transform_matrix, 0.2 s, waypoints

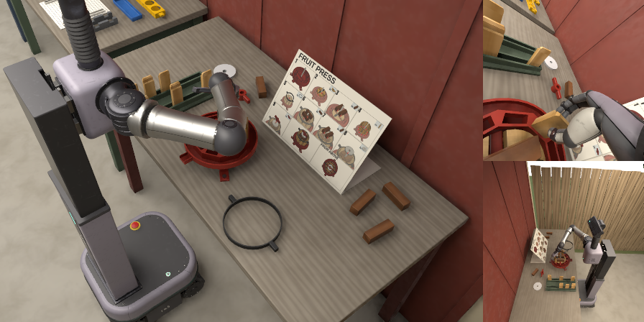R 444 -77 139, -1 2 -100, 83 55 0, 26, tips 12 20 104, 20 59 105, 5 59 105, -8 34 55. Base. Camera -222 -1059 1245, 38 52 -77, 81 -59 0
matrix: -0.552 0.834 -0.009 0.444 0.834 0.552 0.018 -0.077 0.020 0.002 -1.000 0.139; gripper: 0.026; thumb: 0.012 0.020 0.104; index: 0.020 0.059 0.105; middle: 0.005 0.059 0.105; ring: -0.008 0.034 0.055
base: 0.000 0.000 0.000

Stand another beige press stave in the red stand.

matrix: -0.559 0.829 -0.010 0.444 0.829 0.559 0.018 -0.078 0.020 0.002 -1.000 0.162; gripper: 0.027; thumb: 0.012 0.019 0.104; index: 0.020 0.060 0.105; middle: 0.005 0.060 0.105
